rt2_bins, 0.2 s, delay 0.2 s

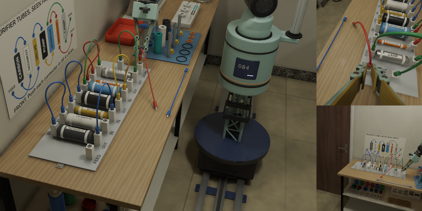R 393 -518 114, 49 5 -87, 11 -99 0, 13. Base. Camera 2062 -25 1075, -79 -18 -59, -26 96 5

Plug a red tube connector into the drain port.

0 128 128 122 128 128 128 255 128 128 128
